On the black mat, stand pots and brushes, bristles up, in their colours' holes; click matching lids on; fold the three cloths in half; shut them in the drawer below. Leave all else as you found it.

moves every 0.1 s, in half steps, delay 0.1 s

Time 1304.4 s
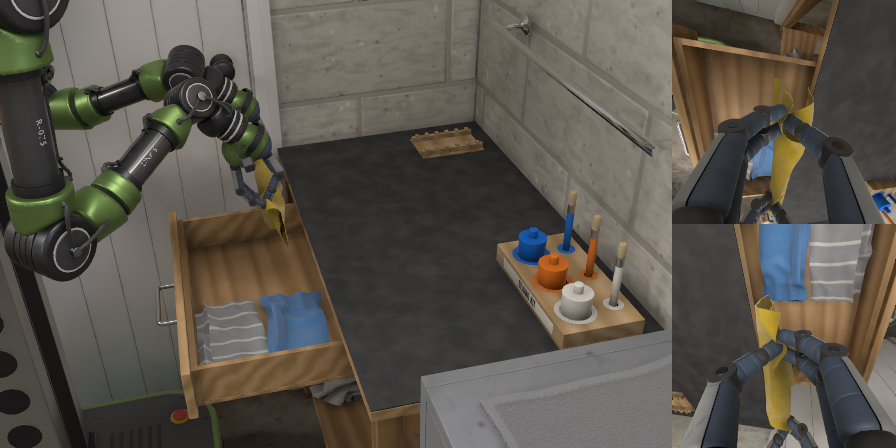C532 R460676574516599504405517475000t500490643i512502645m488501646e388651499 L452676613517598504594482528000t500507646i512495647m488495647e343648616

R572460509500496496500 L572460509501498498500
R578472511500496496500 L579472509501498498500
R582478511500498496500 L582478511502498496500
R581482513500498494500 L582480511500498496500
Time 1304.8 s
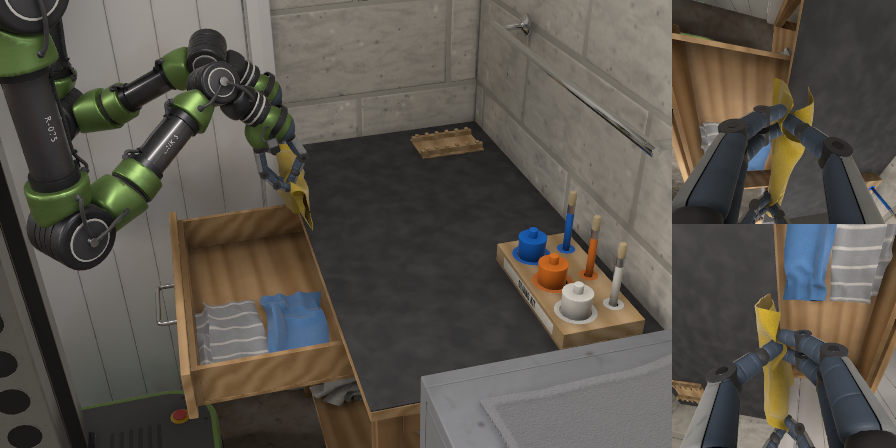C532 R473671576518598504405519473000t500490643i512502645m488501646e394651508 L465671615518598505594481529000t500507646i512495647m488495647e358651614

R581484513 L581484513500498496500
R581488513 L581488513500498496500
R583492513500500496500 L583492513502498496500
R583496513500500494500 L583496515502498494500
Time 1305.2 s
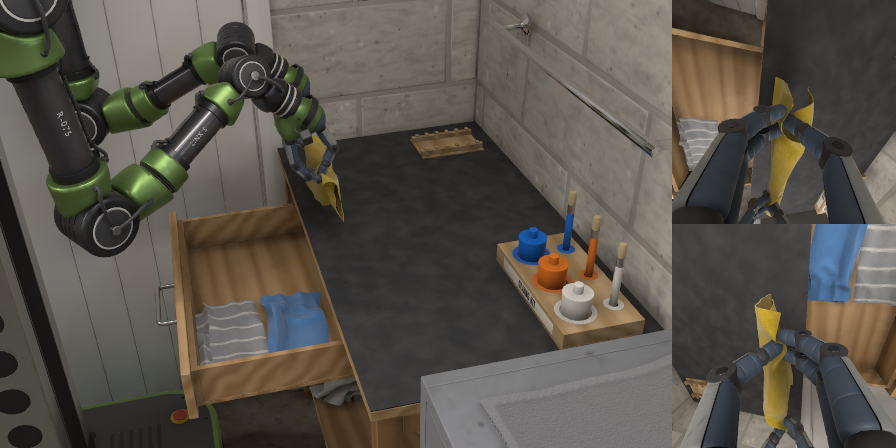C532 R486669578520598504406520473000t500490643i512502645m488501646e400651513 L477669617520598505593480530000t500507646i512495647m488495647e369651613

R583498515 L583498515
R582500517502498494500 L583500515500500494500
R583502515 L583500515
R583502515 L583502515500500496500
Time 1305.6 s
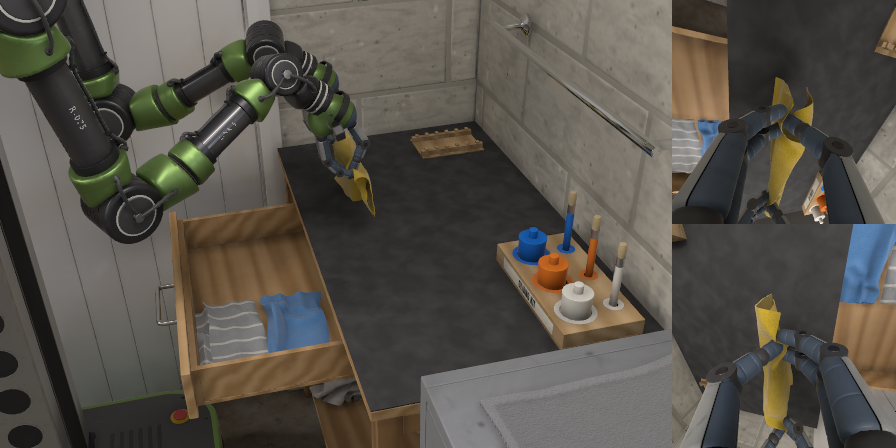C532 R502669581523597505407523472000t500490643i512502645m488501646e411648521 L494669620522597505593477530000t500507646i512495647m488495647e385650613

R583502515500500496500 L583502515502498496500
R583500515500500494500 L582502517502498494500
R582502517 L582500517
R580500516502498494500 L580500516500500494500
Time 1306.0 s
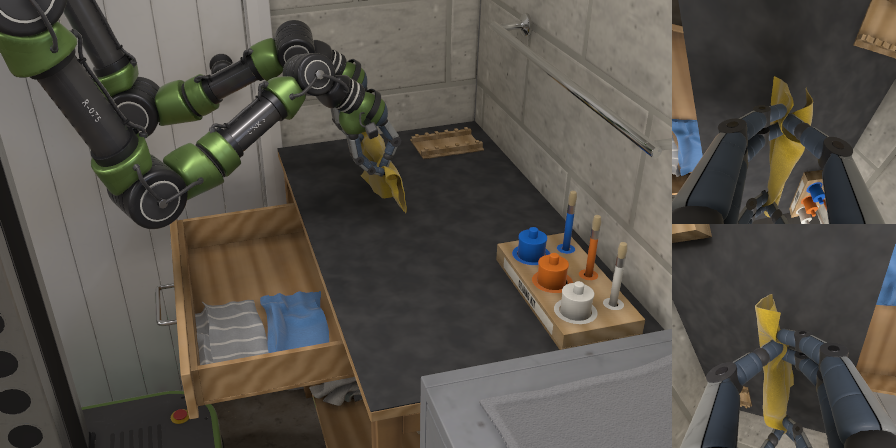C532 R517670584525597505407525472000t500490643i512502645m488501646e420645526 L509670623524597506592475531000t500507646i512495647m488495647e397647613

R574500514 L574500514
R566500513 L566500513500500496500
R551500508502500496500 L551500508
R534500506 L534498506
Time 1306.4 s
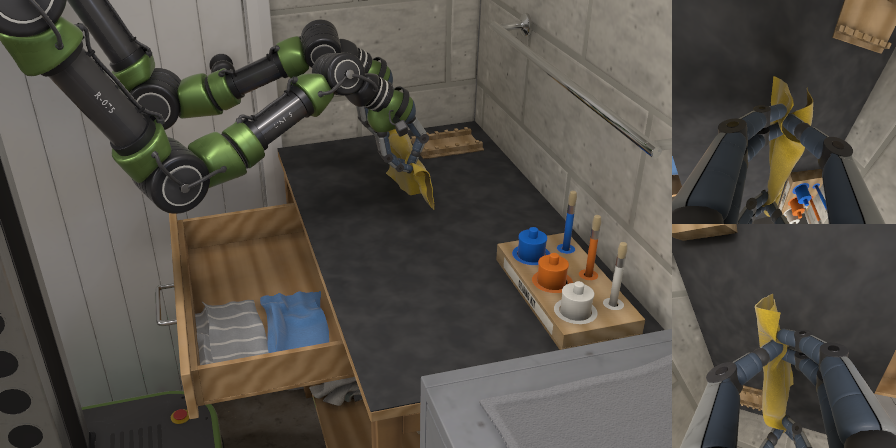C532 R529670586526596506408526472000t500490643i512502645m488501646e429641530 L521670626526596506591474531000t500507646i512495647m488495647e407643614

R520498504 L520498504
R512498503 L512496503
L506500500501500498500
hold
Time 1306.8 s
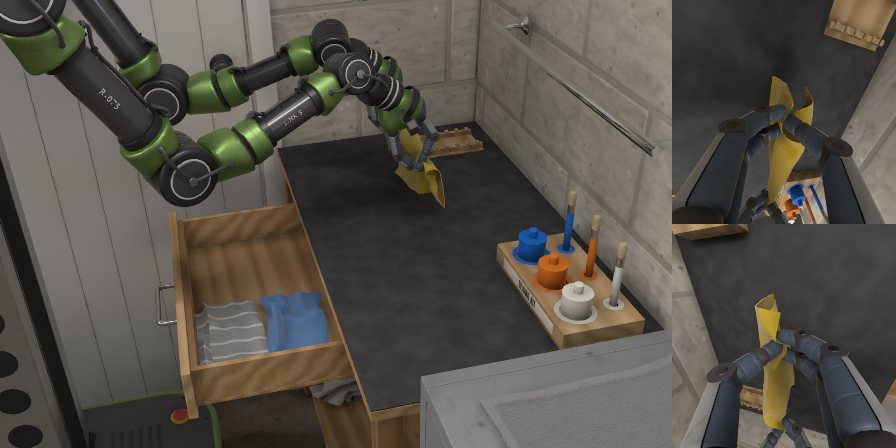C532 R532670587527596506408527472000t500490643i512502645m488501646e431640531 L524670626526596506591473531000t500507646i512495647m488495647e409642614

hold
L498498499
hold
hold
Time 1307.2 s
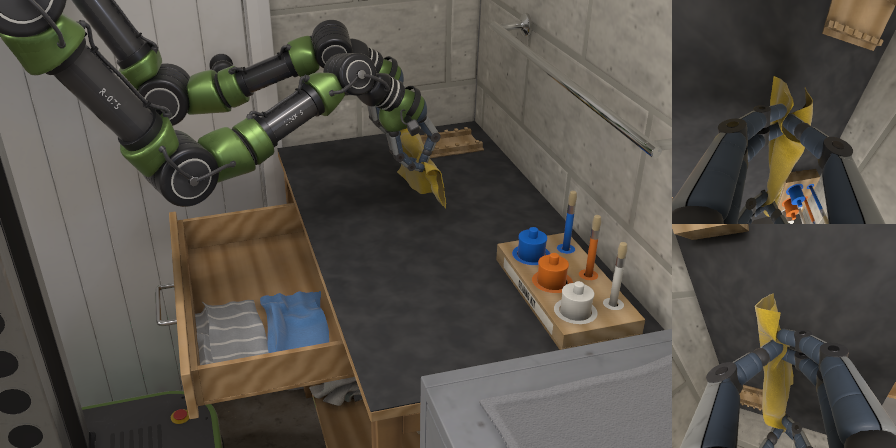C532 R532670587527596506408527472000t500490643i512502645m488501646e431640531 L524670626527596506591473531000t500507646i512495647m488495647e409642614

hold
hold
R496496498 L496496498
hold
hold
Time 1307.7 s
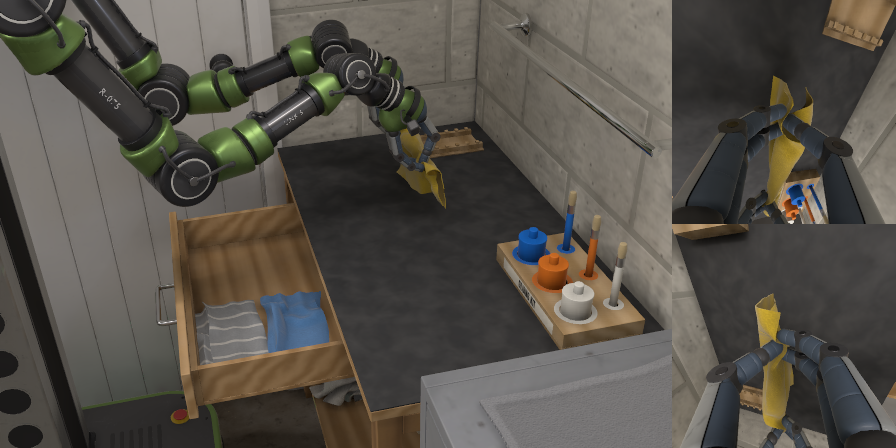C532 R532670587527596506408527472000t500490643i512502645m488501646e431640531 L524670626527596506591473531000t500507646i512495647m488495647e409642614

hold
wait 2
R494508498501500498500 L492508499
R489518495 L486518496501498498500
R477530493500500496500 L476530494500498496500
